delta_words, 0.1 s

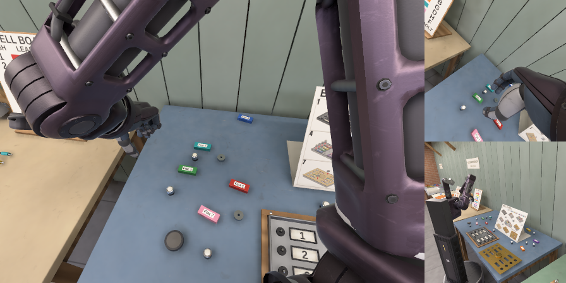R -139 288 247, 0 100 -1, 10 1 100, 36, tips 13 15 104, 20 64 105, 5 63 105, -8 34 56, -18 33 50. Base. Camera 565, 0 76 65, 100 0 0

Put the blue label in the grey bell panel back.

R right 31 down 28 away 50 cw 2 open 1t500499500i500500500m500500500r500500499l500500499 B500500500
